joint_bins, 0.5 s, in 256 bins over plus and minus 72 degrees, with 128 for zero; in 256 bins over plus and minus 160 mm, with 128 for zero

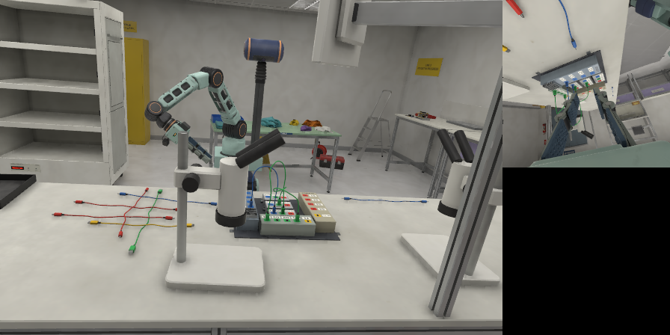R joints 35 35 -7 84 46 96 46, 488 -143 217, 13 78 -61, -99 16 0, 36. Torso joints 429. Base. Camera 1801 -111 606, -94 12 -31, 10 99 8

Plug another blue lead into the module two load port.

121 125 123 161 132 81 123 66 128 128 128 128
